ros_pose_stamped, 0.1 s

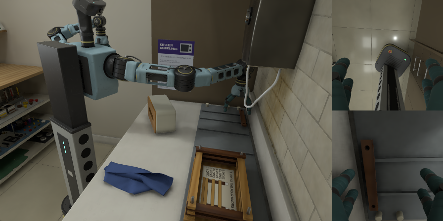R 443 -651 75, 0 0 -100, -43 90 0, 99, tips 18 -58 131, 19 58 131, -19 58 131, -19 -58 131. L 322 260 222, 0 0 -100, 48 -88 0, 112, tips 19 66 131, 19 -66 131, -19 -66 131, -19 66 131. Base. Camera -579 -987 563, 71 55 -45, 62 -78 2
right_pose: {position: {x: 0.4430, y: -0.6510, z: 0.0753}, orientation: {x: -0.219, y: 0.976, z: -0.001, w: 0.000}}
right_gripper: {position: 0.0993}
right_thumb: {thumb_x: 0.0185, thumb_y: -0.0579, thumb_z: 0.1314}
right_index: {index_x: 0.0186, index_y: 0.0577, index_z: 0.1312}
right_middle: {middle_x: -0.0186, middle_y: 0.0581, middle_z: 0.1312}
right_ring: {ring_x: -0.0186, ring_y: -0.0581, ring_z: 0.1312}
left_pose: {position: {x: 0.3224, y: 0.2597, z: 0.2217}, orientation: {x: -0.969, y: -0.247, z: 0.002, w: 0.001}}
left_gripper: {position: 0.1117}
left_thumb: {thumb_x: 0.0185, thumb_y: 0.0661, thumb_z: 0.1310}
left_index: {index_x: 0.0186, index_y: -0.0661, index_z: 0.1311}
left_middle: {middle_x: -0.0186, middle_y: -0.0661, middle_z: 0.1311}
left_ring: {ring_x: -0.0186, ring_y: 0.0661, ring_z: 0.1310}
base: {forward: 0.0000, left: 0.0000, turn_left: 0.000}

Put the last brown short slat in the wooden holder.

right_pose: {position: {x: 0.4456, y: -0.6501, z: 0.0753}, orientation: {x: -0.222, y: 0.975, z: 0.000, w: 0.001}}
right_index: {index_x: 0.0186, index_y: 0.0576, index_z: 0.1312}
right_middle: {middle_x: -0.0186, middle_y: 0.0576, middle_z: 0.1312}
right_ring: {ring_x: -0.0186, ring_y: -0.0585, ring_z: 0.1312}
left_pose: {position: {x: 0.3223, y: 0.2596, z: 0.2218}, orientation: {x: -0.969, y: -0.247, z: 0.002, w: 0.001}}
